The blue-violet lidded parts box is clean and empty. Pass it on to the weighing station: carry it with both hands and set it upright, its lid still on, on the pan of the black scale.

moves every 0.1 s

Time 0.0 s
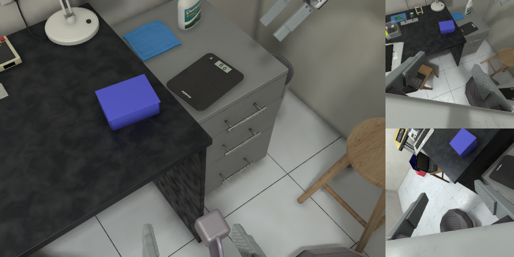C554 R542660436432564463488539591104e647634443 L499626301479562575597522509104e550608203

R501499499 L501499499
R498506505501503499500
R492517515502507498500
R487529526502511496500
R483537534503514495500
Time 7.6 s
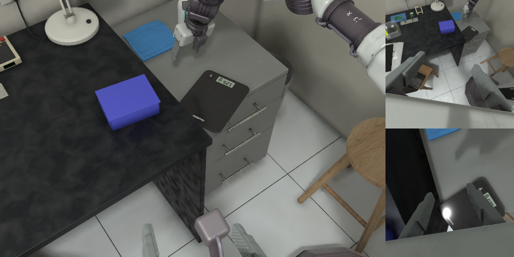C554 R490726485474595516580512558070e561637447 L499626301479562575597521509104e550607203

R464468472500503506500
R461472469500502506500
R460476468500502505500
R459480467500502504500
R459484468500502504500
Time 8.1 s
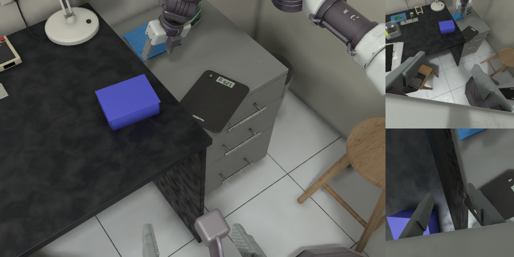C554 R470713470466592518582520554070e552632442 L499626301479562575597521509104e550607203

R458487467500502504500
R458488466500501504500
R456490465500501503500
R458492467501501503500
R462493469
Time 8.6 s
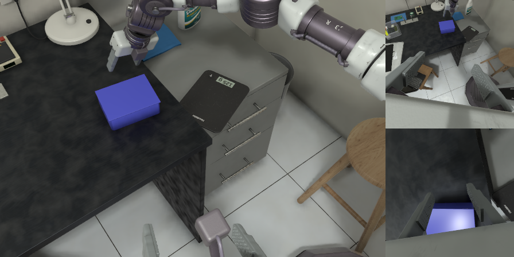C554 R448708454462590518582524552070e534632426 L499626301479562575597521509104e550607203

R470494475500501502500
R484496485
R495498494
hold
hold
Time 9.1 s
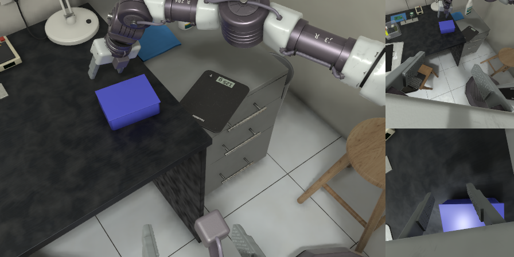C554 R439707447460590519582525552070e525633415 L499626301479562575597521509104e550607203

hold
hold
hold
R504499499
hold
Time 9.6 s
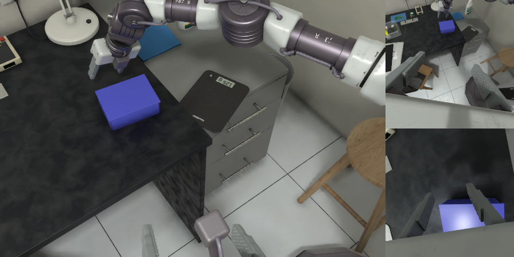C554 R439707447460590519582525552070e526633416 L498626301479562575597521509104e550607203

R503499499
hold
hold
R503503499
R503509499
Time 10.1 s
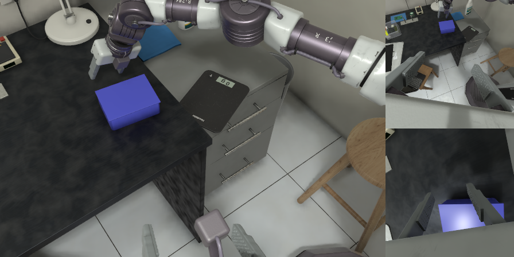C554 R439707447460590519582525552070e526633416 L498626301479562575597521509104e550607203

R503515498
R503518496
R504515495
R504510496
R503504497
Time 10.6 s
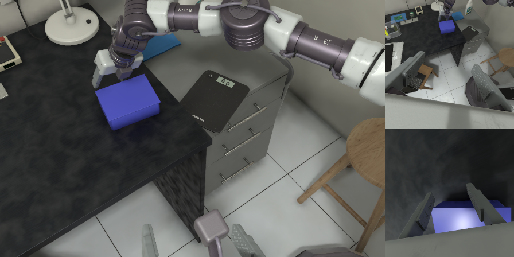C554 R440715446460590519582525552070e527637417 L498626301479562575597521509104e550607203

hold
hold
hold
R505499494
R507499488501498500500
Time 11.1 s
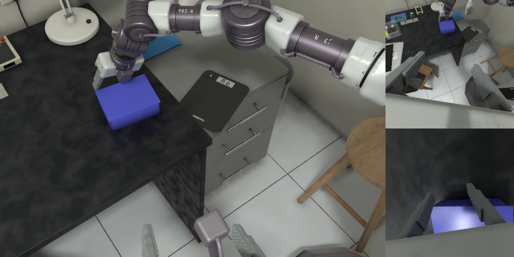C554 R441716444460590519582525552070e527637418 L498626301479562575597521509104e550607203

R508498482501493500500e509493512
R507498477500489500500
R508499474500487500500
R509499474499486500500
R510499475499486500500
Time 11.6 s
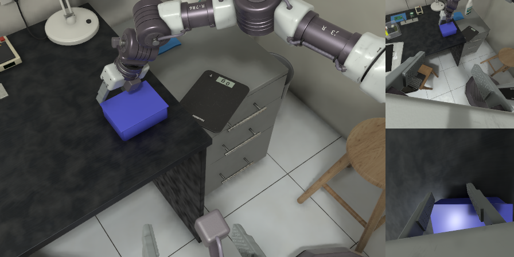C554 R444716433457590511570525567070e533634426 L499626301479562575597521509104e550607203

R511498476500486500500
R512498476500486500500
R514499476500485500500
R515499477500485500500
R516499477500486500500
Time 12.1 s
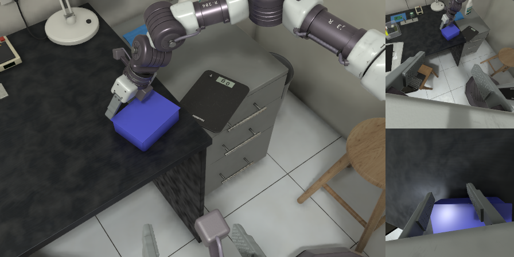C554 R450716421456590500550525583070e539633432 L499626301479562575597521509104e550607203

R516499479499486500500
R517499480499486500500
R518499481500486500500
R519499481500486500500
R520499482500486500500
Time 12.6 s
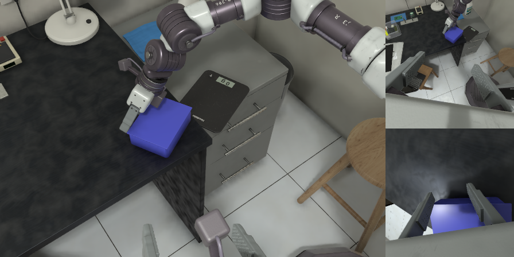C554 R459716412457590489529525592070e545633437 L499626301479562575597521509104e550607203

R520499484500486500500
R519499485500487500500
R517499488500490500500
R511499493500494500500
R505499497
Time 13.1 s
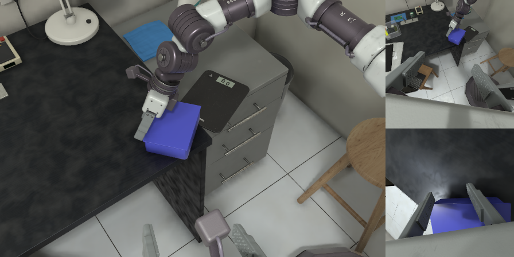C554 R466716406459589482513525596070e550633441 L499626301479562575597521509104e550607203

hold
hold
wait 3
R500498501
hold
hold
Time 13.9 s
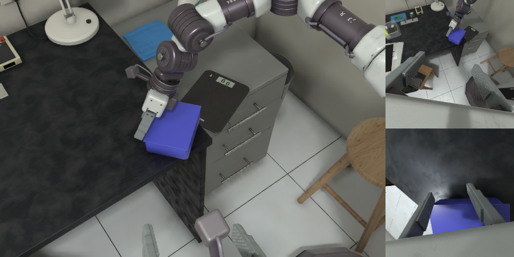C554 R466716407459590482513525596070e550633441 L499626301479562575597521509104e550607203

hold
R496490500499501500474e494493495 L501502503501500499500
R491482502498504499500 L501507508502500498500
R491479504496509498500 L500519521503501494500
R496482505494515498500 L500529533505501490500
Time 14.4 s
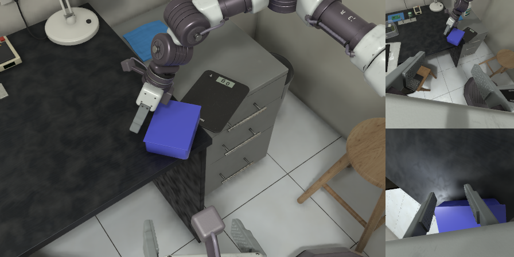C554 R463710407460590482519528594055e549630439 L498629305482561577598517509104e547610205

R501485507493518498500 L499534540506501489500
R505486509493519497500 L500533540506501489500
R508486509492519497500 L500532538506501489500
R511488509492519497500 L500531536506501490500
R513489510492519497500 L500531536506501490500
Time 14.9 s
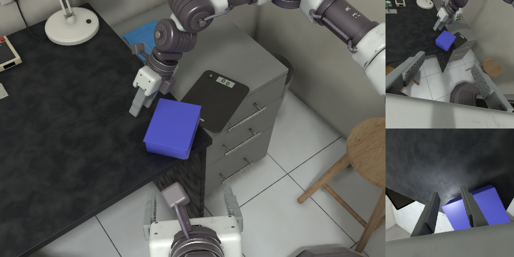C554 R465704412458589483549538578044e553629442 L498646325495556583600497508104e535623215

R514490511493518498500 L499530536506501490500
R516492512493518498500 L499530536506501490500
R517494513493518497500 L499531536506501490500
R518495513492518497500 L499531537506501489500
R519496512492518497500 L499531537506501489500
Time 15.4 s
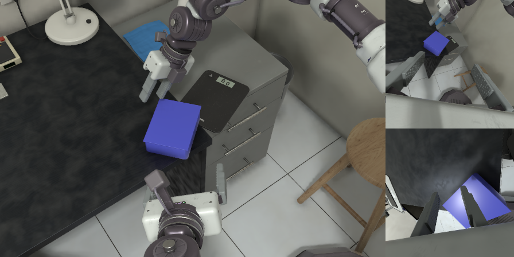C554 R473701419457589485572544553044e561630447 L497662344507547588597478504104e526638229

R520498512493519497500 L499531537506501490500
R520499512493519497500 L499531537506501490500
R521501512492519497500 L499530537506501489500
R521503512492518497500 L499530536505500490500
R520505511493518497500 L499529535505500490500
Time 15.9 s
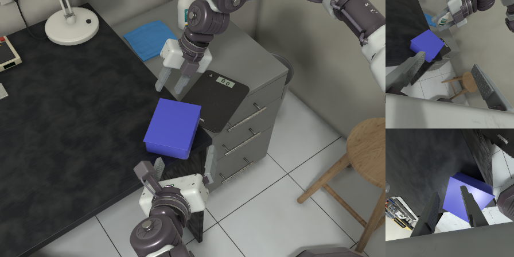C554 R483701425457589488587545520044e571633451 L495678364517536592591459499104e522653246

R519505510493518497500 L498529534505500490500
R518506509493518498500 L498526532505501491500
R517506509492518498500 L499525531505501491500
R515506507493516498500 L499521526504500493500
R513505505495514498500 L500517520503500494500
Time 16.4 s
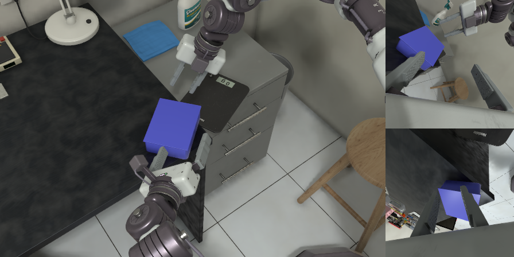C554 R491705430457590489590541486044e579636454 L494692380523525594583445494104e523663266

R508503502497508498500 L500509511502500497500
R503500500499503499500
hold
hold
hold
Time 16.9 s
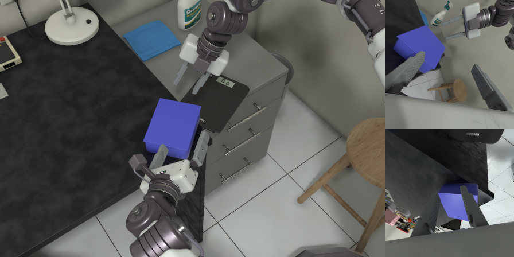C554 R493706431458590490589540478044e581636454 L494695383524523594582443493104e524664271

hold
hold
L502498499
hold
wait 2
R502507498 L502507499
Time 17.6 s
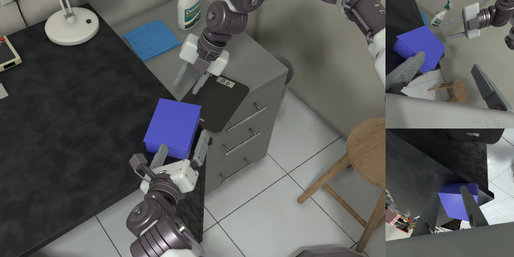C554 R493706431458590490589540479044e581636454 L494695383524523594582443493104e524664270

R503517498 L503517500
R504528496500501500500 L504527503
R503530494 L505530506500501500500
R501522490 L506523509
R500512488 L505512510
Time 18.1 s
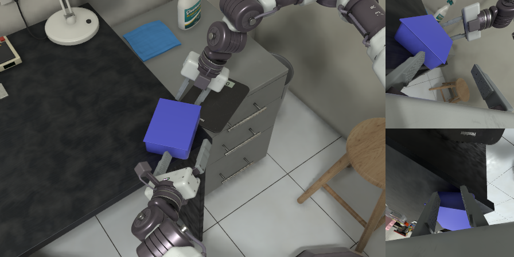C554 R493718428458590491589540478044e580638454 L496707386525523594582443492104e526669276

R499503488 L505504509
R499500490 L504500507
hold
L503499502
hold
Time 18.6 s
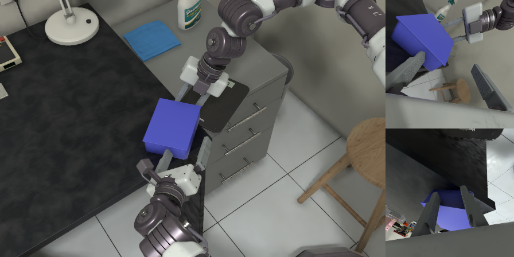C554 R493719426458590492589540477044e578638454 L496708388524523594582443493104e527669279

hold
R500494496 L504494502
R500488496 L504488503
R501481498 L506481505
R503478500 L507478507
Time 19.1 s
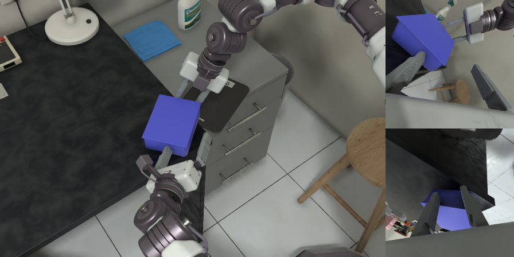C554 R493715427458590492589539477044e579638454 L496704389523524594582443494104e526668277

R504480502 L508480508
R503485502 L508484509
R502492500
hold
hold
